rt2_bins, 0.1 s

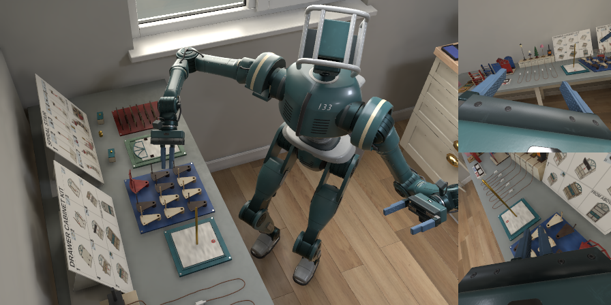R 510 -308 199, 62 45 -64, 53 -84 -8, 15. L 319 435 287, 86 -51 -7, -49 -77 -41, 110. Base. Camera 1294 454 1411, -58 -38 -73, -58 82 4

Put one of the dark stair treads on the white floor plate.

0 133 118 124 123 132 115 220 128 128 128 128 128 128 0 128 128 128
